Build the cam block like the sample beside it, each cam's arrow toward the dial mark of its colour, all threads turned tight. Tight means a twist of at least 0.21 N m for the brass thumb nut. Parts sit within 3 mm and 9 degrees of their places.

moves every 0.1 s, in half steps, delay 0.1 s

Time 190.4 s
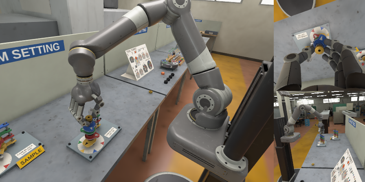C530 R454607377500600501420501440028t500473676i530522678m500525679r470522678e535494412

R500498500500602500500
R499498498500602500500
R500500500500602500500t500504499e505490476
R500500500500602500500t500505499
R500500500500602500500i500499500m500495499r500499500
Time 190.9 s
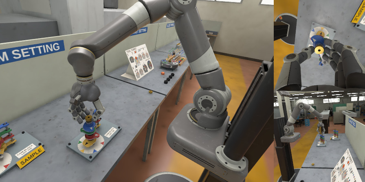C530 R454607377500600500406500533028t500473676i530523678m500525679r470523678e536490404

R500498500501602502500
R498498501501602502500
R498500501500602500500m500496499e503492480
R498500501500602500500t500503499i500501500r500501500
R500500503500604500500
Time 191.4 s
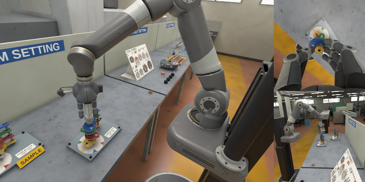C530 R454607377500600500475500597028t500473676i530522678m500525679r470522678e536487396

R500498500501604502500m500497499
R500498500501602502500t500503499
R498500501500602500500e501496484
R500500503500602500500t500502499m500497499
R501500502500602500500t500501500m500499500
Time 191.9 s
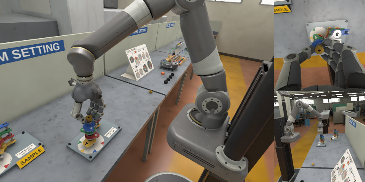C530 R454607377500600500567500574029t500473676i530523678m500525679r470523678e536485390

R502498499500582500500t500499500i500501500m500501500r500501500
R502500499500506500500t500497500i500503500m500503500r500503500
R501500502500432500500t500496500i500504500m500504500r500504500
R501500502500402500500t500495500i500504500m500504500r500505500e500504526
R500500500500398500500t500497500i500504500r500504500
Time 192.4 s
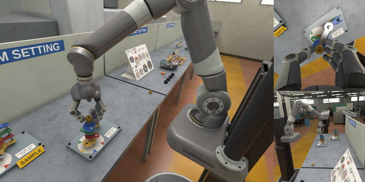C530 R454607377500600500585500552033t500471676i530525678m500528679r470525678e537485388

R500500500500396500500m500501499
R500500500500396500500
R500500500500398500500r500501500
R500500500500398500500e499508528
R500500500500398500500
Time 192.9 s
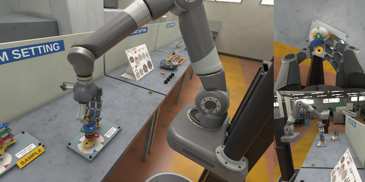C530 R454607377500600500504500600039t500468676i530529678m500530678r470529678e536486394

R500500500500398500500
R500500500500398500500
R500500500500398500500
R500500500500398500500e497514532
R500500500500398500500
